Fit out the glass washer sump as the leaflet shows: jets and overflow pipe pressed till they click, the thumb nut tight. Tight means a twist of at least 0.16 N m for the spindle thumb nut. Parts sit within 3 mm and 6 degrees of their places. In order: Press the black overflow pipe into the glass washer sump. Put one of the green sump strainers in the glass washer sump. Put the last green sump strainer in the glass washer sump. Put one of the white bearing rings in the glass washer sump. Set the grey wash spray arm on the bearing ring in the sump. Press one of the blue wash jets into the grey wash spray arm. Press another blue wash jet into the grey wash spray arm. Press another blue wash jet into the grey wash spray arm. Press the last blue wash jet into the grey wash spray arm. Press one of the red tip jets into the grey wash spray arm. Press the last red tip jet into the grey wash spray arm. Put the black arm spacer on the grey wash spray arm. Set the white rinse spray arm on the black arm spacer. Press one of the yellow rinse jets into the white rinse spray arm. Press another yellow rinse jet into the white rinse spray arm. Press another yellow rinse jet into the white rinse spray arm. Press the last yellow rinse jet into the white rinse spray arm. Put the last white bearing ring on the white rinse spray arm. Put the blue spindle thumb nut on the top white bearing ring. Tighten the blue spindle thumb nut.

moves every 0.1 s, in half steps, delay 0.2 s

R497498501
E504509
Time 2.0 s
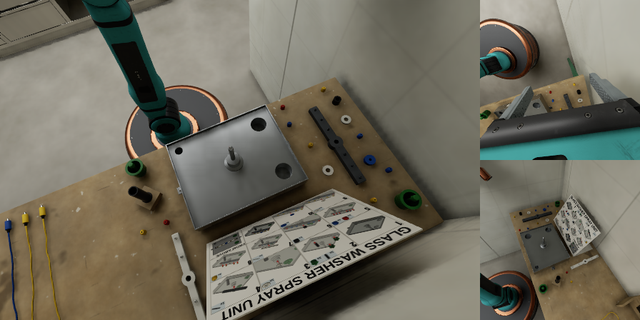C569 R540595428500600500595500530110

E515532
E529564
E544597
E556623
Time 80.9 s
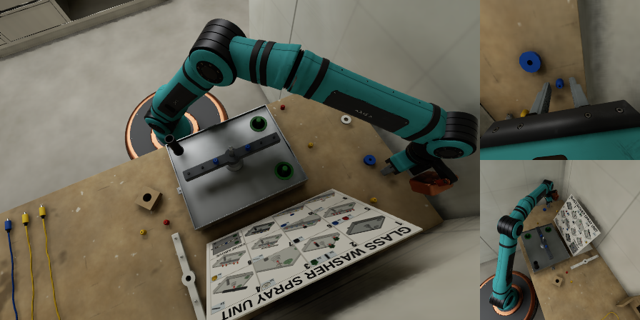C569 R608675306500600500591501540036

hold
hold
hold
R499494502
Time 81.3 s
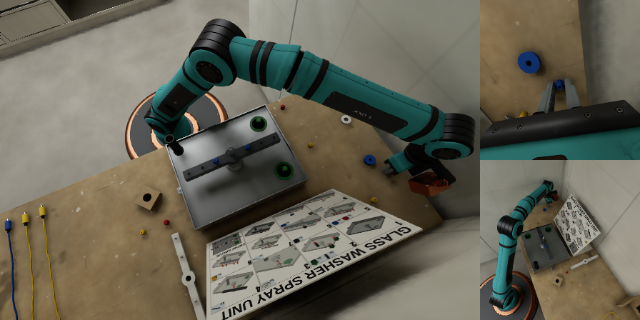C569 R608676306500600500591500540015

R499488502
R497480501
R497470501
R497464501
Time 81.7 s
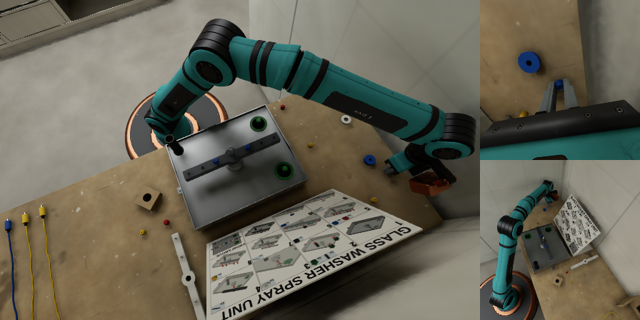C569 R608675306500600500591500540015

R497464501
R497468501
R497478501
R499486502
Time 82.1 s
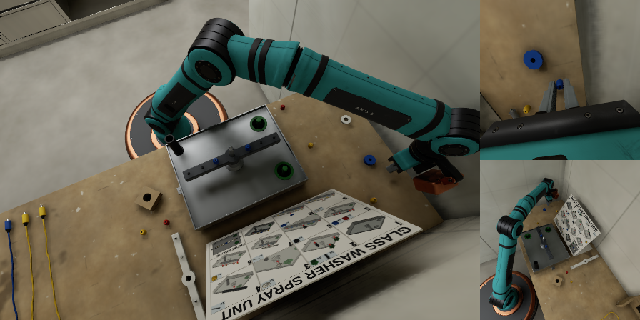C569 R608670306500600500591500540015

hold
hold
hold
R482490501
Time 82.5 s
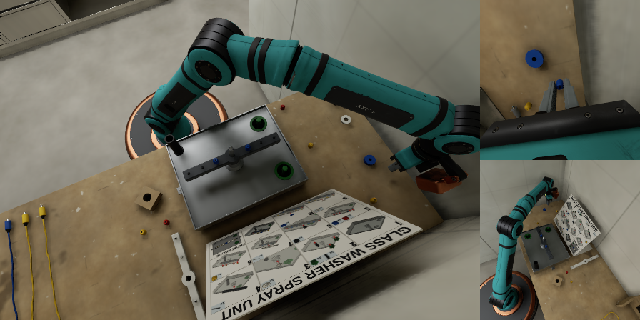C569 R608668306500600500591500540015

R465480500
R437468498
R413458499
R388454496
R373454496
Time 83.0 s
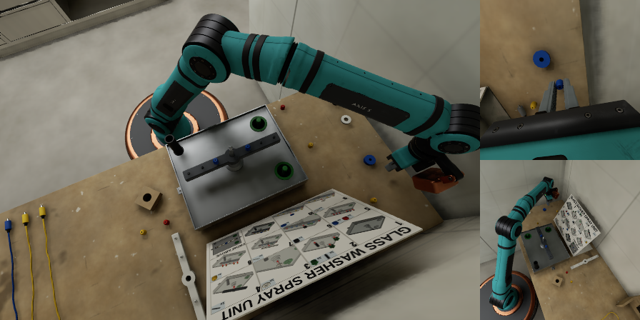C569 R603666305500600500591500540015

R362458496
R357464496
R355468497
R355472497
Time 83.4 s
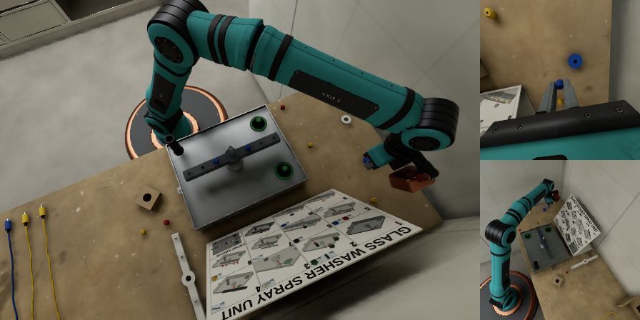C569 R584659305501600500591499540015

R355472497
R356472495
R356472495
R356472495499500502500
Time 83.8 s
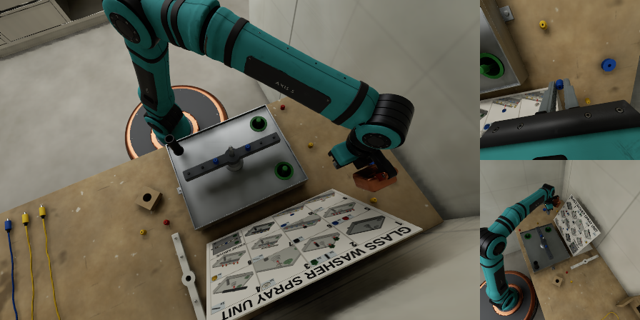C569 R560655304501600500591499540015

R357474498
R357474498
R355474497
R355472497
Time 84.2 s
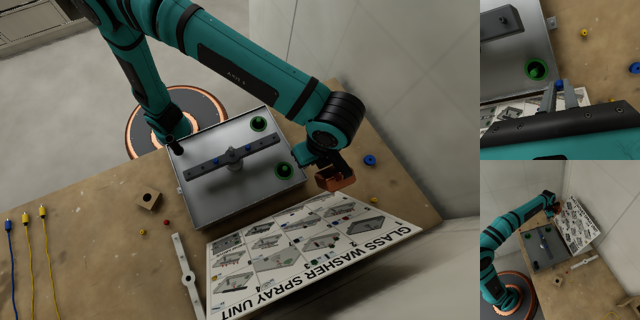C569 R536651303501600500591499540015

R355472497
R356472495
R356474495
R356474495
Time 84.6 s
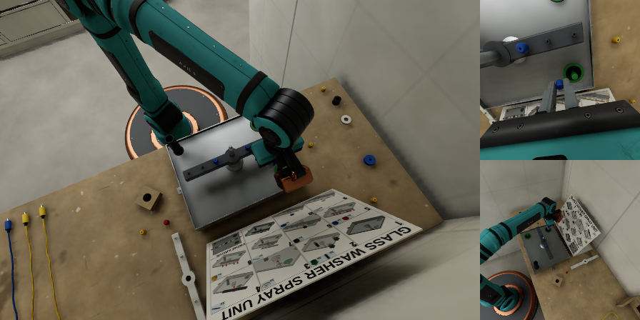C569 R512647302501600500591499540015

R355476497
R357480496
R368488496
R385496497
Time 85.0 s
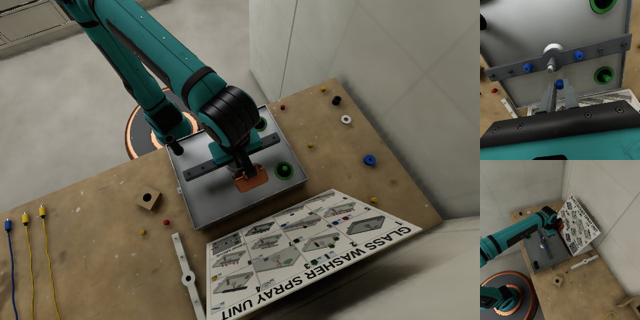C569 R488643301501600500591499540015

R416508498
R446516498
R474516499
hold
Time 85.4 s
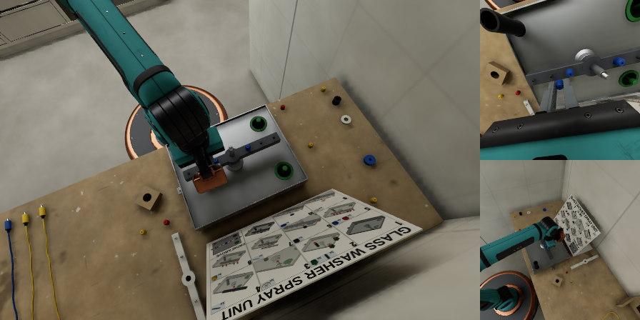C569 R468642301501600500591499540015

hold
hold
hold
hold
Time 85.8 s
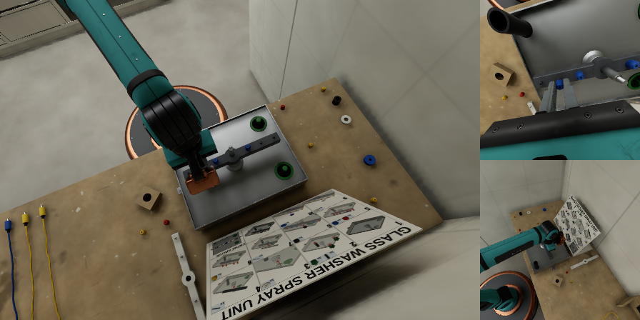C569 R465644300500600500591500540015

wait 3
R499504502
R499510502
R497516501
R497518501
R499518502
R500520500
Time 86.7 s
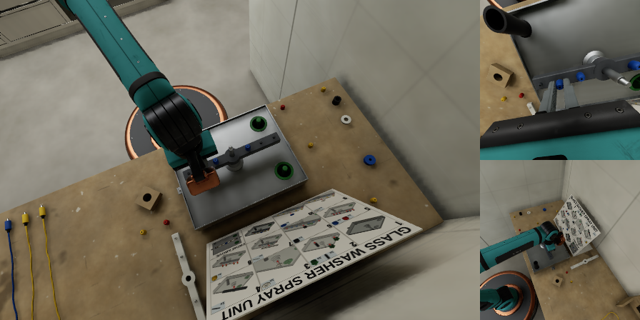C569 R465646300500600500591500541015

R500522500
R499524502
R499518502
R499508502
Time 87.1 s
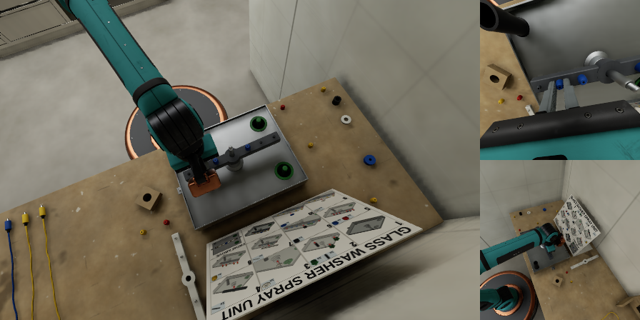C569 R465650300500600500591500540015

R499496502
R499484502
R499484502
hold
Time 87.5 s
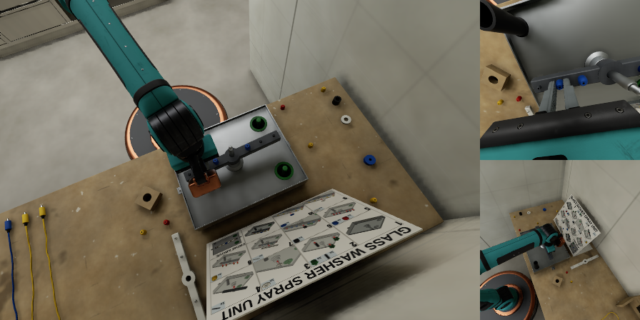C569 R465651300500600500591500541015

hold
R499494502
hold
hold
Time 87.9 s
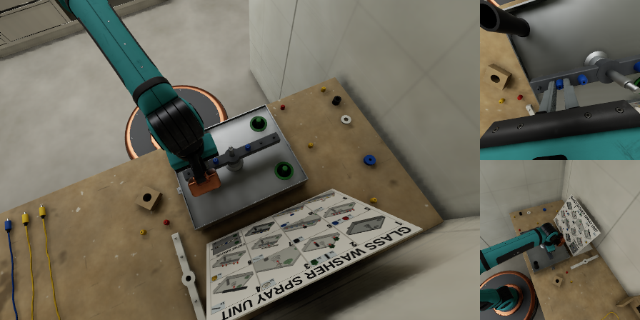C569 R465649300500600500591500540015

hold
R499500502
R499502502500500500515
R499502502500500500512
hold
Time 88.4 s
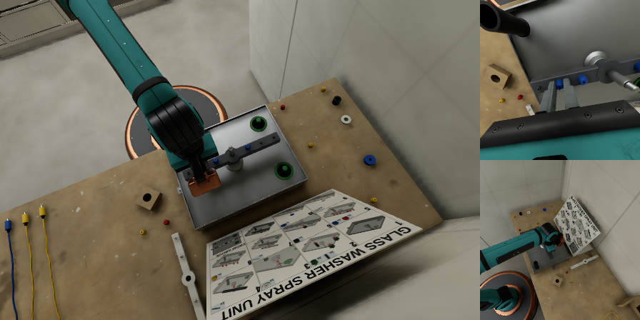C569 R465649300500600500591500540015

hold
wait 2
R499484502
R502466501
R516440498499500497500
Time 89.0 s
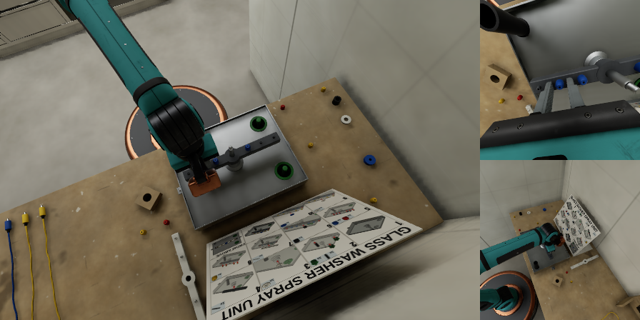C569 R465649300500600500591500540027

R535424491495498496500
R565420483491498496500
R592424475487498494509
R612434470485498493500
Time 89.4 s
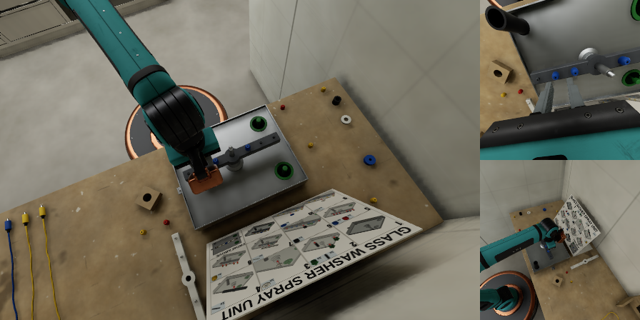C569 R468640299501600498591500541027

R622442468484496493500
R627446468482496492500
R628448467483496490500
R628450468483496490500
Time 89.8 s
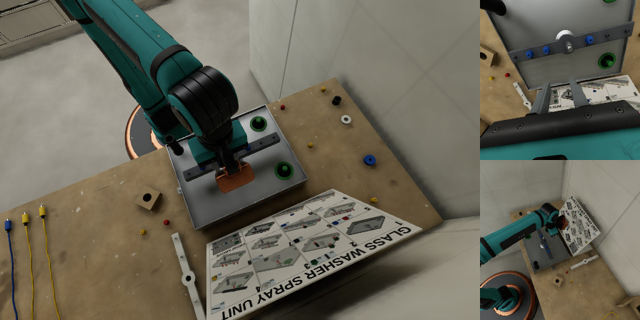C569 R487629294504599490591500543036

R629450467483496490500
R628450466483496489500
R629450465483496489500
R627450465483496489500
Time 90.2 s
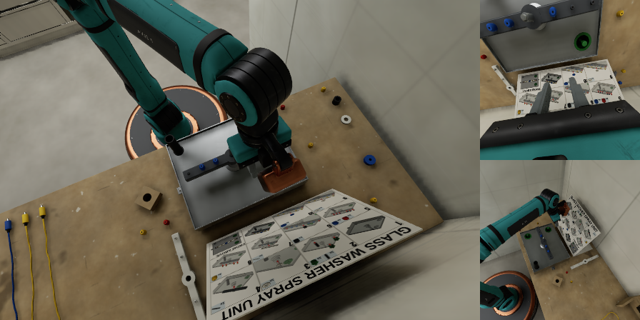C569 R509621288509598480590500544036

R627450466482496491500
R627448467480496490500
R628448467480496490500
R626448467483496489500
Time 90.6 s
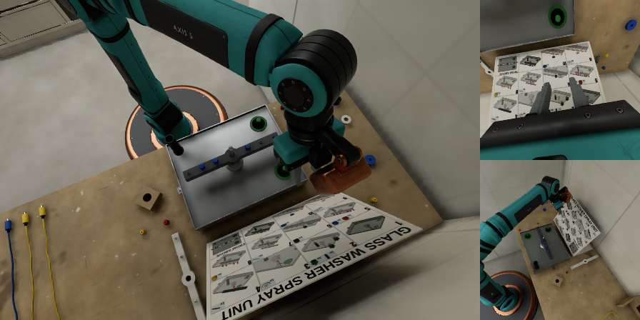C569 R531613282515595471589500546036

R627448466483496489500
R626448464483496489500
R627450464482496490500
R626456467483498490500
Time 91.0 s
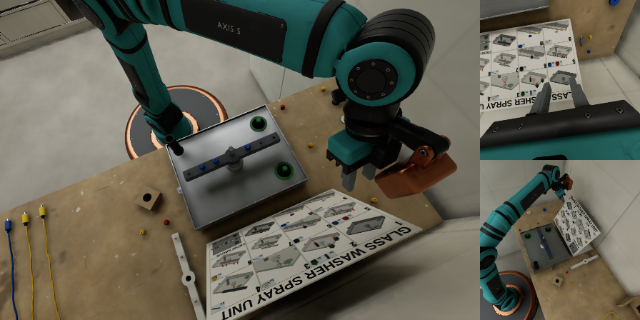C569 R552604276521590462588500548036

R622466467483498490500
R613492472484496488500
R598520473485496489500
R580558477489496491500
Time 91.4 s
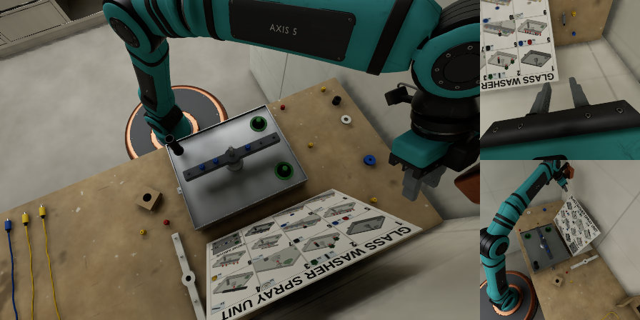C569 R574598271525585454587501550036

R566588483490498494500
R550610486491498495500
R541622490
R536626491496498495500
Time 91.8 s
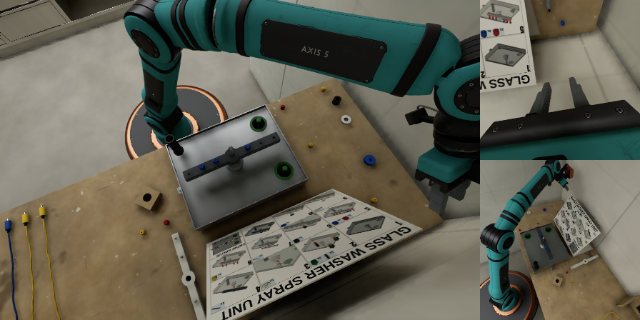C569 R588608267530581449586500551036

R535628493496498495500
R535630493495498497500
R532630494495500497500
R529632494495500497500
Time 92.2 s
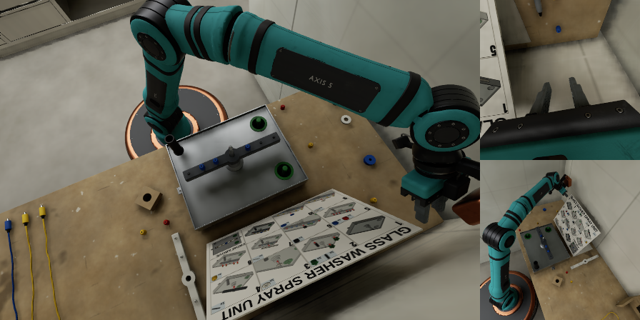C569 R595630265532579447586500552036

R522630495
R515620498
R510606499
R504580500
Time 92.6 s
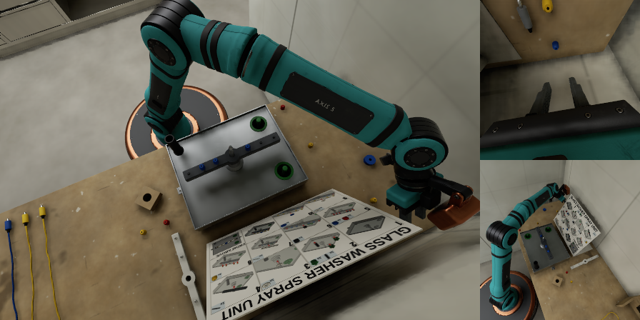C569 R600652264533577445586500552036

R500556500
R497532501
hold
hold
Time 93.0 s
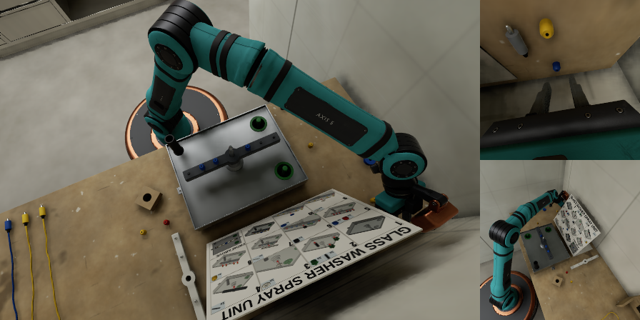C569 R601666263533577445585500552036

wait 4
R497496501
hold
R496496500498500499500
hold
hold
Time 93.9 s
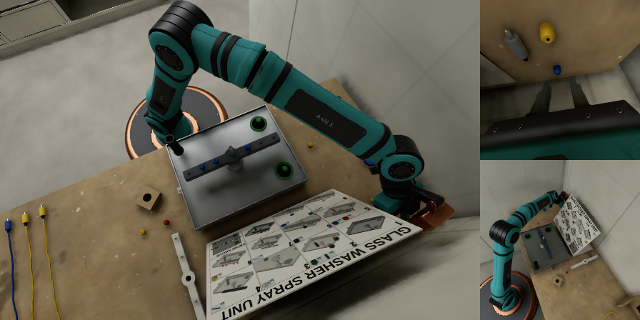C569 R601668263533577445585500552036

hold
R499510502
R499526502
R499538502
R499536502
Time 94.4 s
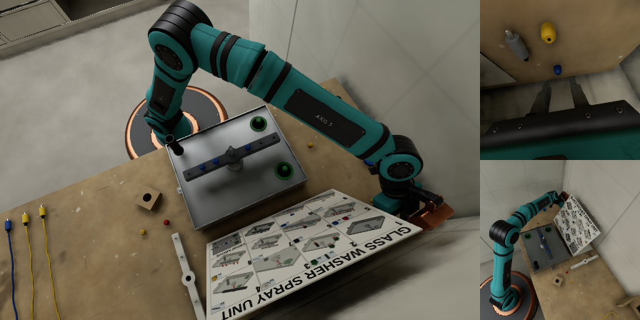C569 R601668263533576445585500552036

R497524501
hold
hold
R499496502500500500464
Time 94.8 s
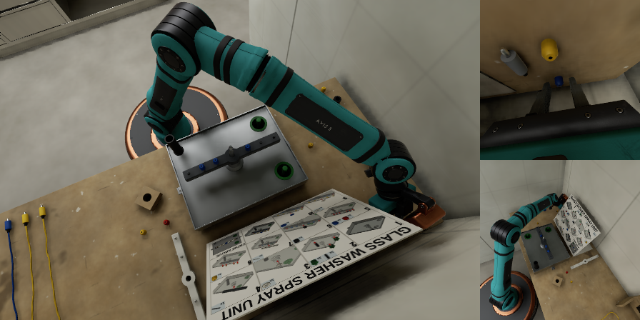C569 R601674263533576445585500552036

R499496502
hold
hold
hold
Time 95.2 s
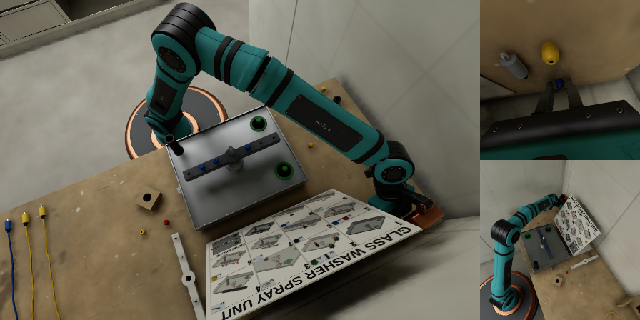C569 R601675263533576445585500552015

R497488501
R497480501
R497470501
R497464501
R497464501
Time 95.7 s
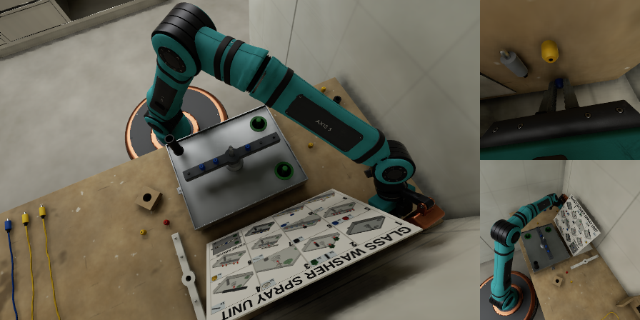C569 R601674263533576445585500552015

R499466502
R499476502
hold
hold
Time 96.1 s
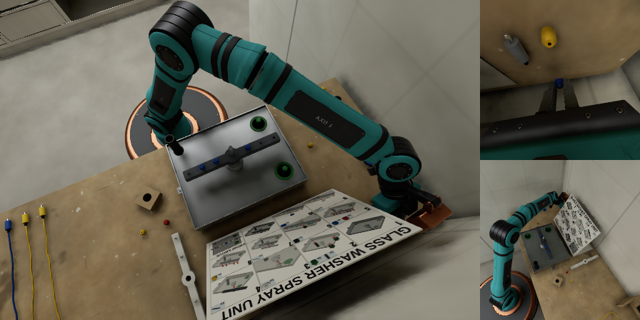C569 R601669263533576445585500552015

hold
R496480502
R493460503
R486430508
